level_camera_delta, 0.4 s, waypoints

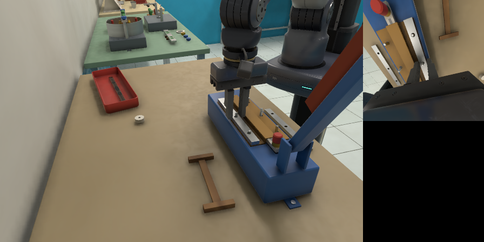R 110 304 504, 0 100 0, -98 0 -22, 21. Base. Camera 399, -3 54 84, 100 5 0

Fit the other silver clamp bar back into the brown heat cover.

R533468513500500500500 B500500500
